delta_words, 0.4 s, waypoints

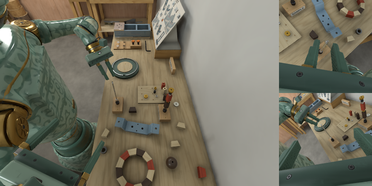R -147 313 103, 26 33 91, 89 28 -35, 110. L -138 456 432, 42 74 -52, -77 0 -64, 25. Base. Camera 705, 0 81 59, 100 0 0

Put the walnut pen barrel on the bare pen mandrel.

R right 0 L right 89 up 28 away 9 tipaway 1 ccw 10 tipleft 1 B500500500
